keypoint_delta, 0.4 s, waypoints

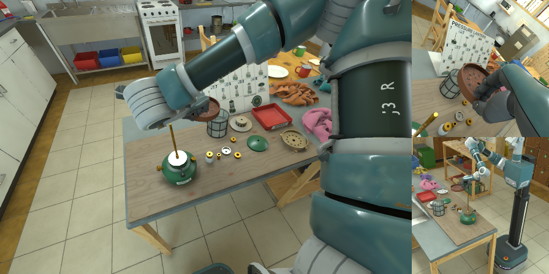R -39 329 381, 13 95 27, 42 -30 85, 0, tips 15 41 123, 22 52 124, 6 52 125, -10 43 56, -22 42 51. Base. Head -20 48. Camera 628, 0 74 67, 100 0 0

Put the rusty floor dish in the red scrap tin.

R621566588501501497506497504t509547467i495476486m498474482r500500500l500500500 B500500500
